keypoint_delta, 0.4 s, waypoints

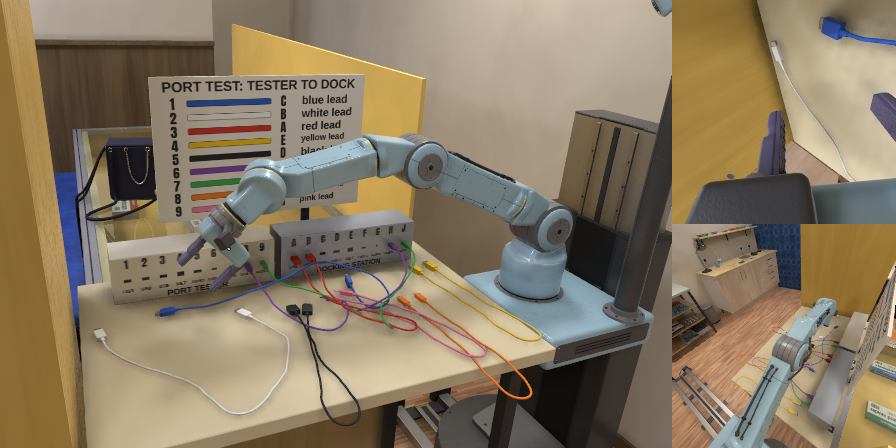R -249 470 953, -69 66 -30, 61 75 27, 72. Base. Camera 599, 2 38 93, 100 -5 0

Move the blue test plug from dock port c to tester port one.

R461543516 B500500500
